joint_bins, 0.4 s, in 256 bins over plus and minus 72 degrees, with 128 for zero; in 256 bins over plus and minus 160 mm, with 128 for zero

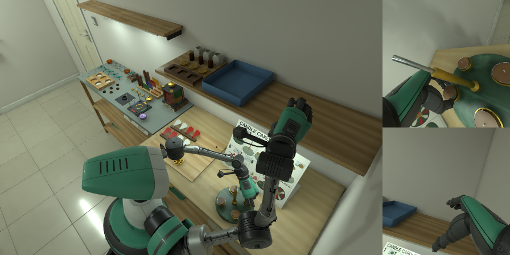R joints 128 39 -19 73 62 -96 25, 465 -303 676, 63 44 -64, 73 -5 68, 96, tips 15 -12 123, 21 106 124, 4 106 125, -13 107 122, -28 104 102. L joints 98 -7 -87 59 112 -61 -65, 484 -234 62, 18 -11 -98, 50 87 -1, 32, tips 15 -23 124, 24 -70 125, 7 -70 125, -10 -43 56, -22 -42 51. Torso joints 192. Base. Camera -23 -514 1133, 43 58 -70, 75 -66 -9

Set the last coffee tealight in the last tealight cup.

128 128 128 128 128 128 128 255 128 128 128 128 128 128 128 128 128 128 128 128 128 128 128 127 128 128 128 127 129 128 45 128 128 128 128 128 128 128 128 128 128 128 128 128 128 128 128 128 128 128
